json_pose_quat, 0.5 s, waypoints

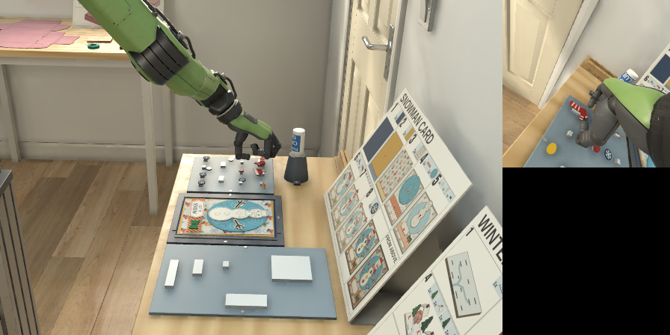R 291 -595 16, -1 -6 -100, -8 -99 6, 19, tips 17 23 107, 17 71 107, 7 43 74, -10 40 66. Base. Camera -994 -477 645, 89 -7 -45, -7 -100 2
{"arm": {"position": [0.291, -0.595, 0.016], "rotation": [0.028, 0.999, -0.041, -0.002], "gripper": 0.019, "thumb": [0.017, 0.023, 0.107], "index": [0.017, 0.071, 0.107], "middle": [0.007, 0.043, 0.074], "ring": [-0.010, 0.040, 0.066]}, "base": [0.000, 0.000, 0.000]}

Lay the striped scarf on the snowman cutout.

{"arm": {"position": [0.293, -0.602, 0.002], "rotation": [0.019, 0.999, -0.042, -0.001], "thumb": [0.017, 0.023, 0.106], "ring": [-0.010, 0.041, 0.066]}}
